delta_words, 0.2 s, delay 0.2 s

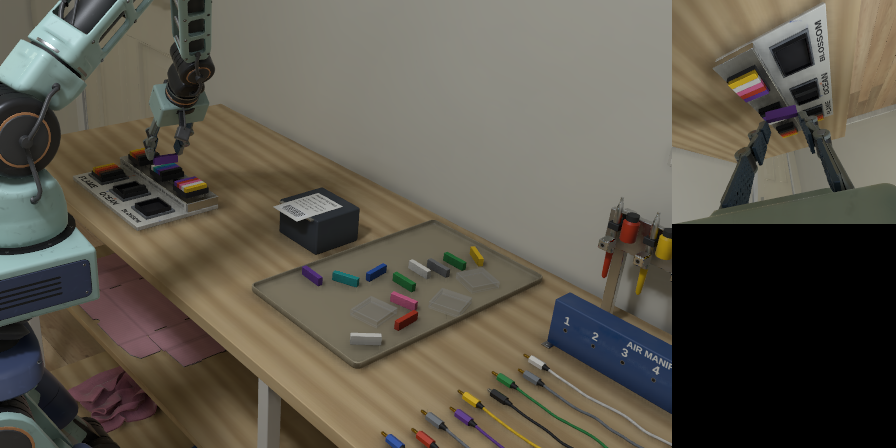R -316 642 1582, -30 81 51, -86 1 -51, 49. Base. Camera 1533, 3 45 89, 100 -6 0

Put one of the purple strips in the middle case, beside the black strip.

R left 68 down 38 away 14 ccw 8 close 5
